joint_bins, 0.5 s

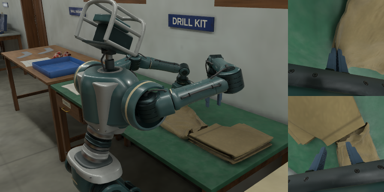R joints 107 30 -101 87 -75 89 -15, 503 -136 979, -1 -1 -100, -94 34 0, 50. L joints 95 20 -114 54 91 -80 -56, 625 238 865, 8 28 -96, -100 3 -8, 3. Torso joints 340. Base. Camera -523 -1006 1519, 54 76 -35, 81 -59 -4

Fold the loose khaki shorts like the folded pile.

128 128 128 128 128 129 128 117 139 108 106 130 118 110 144 3 127 128 128 128
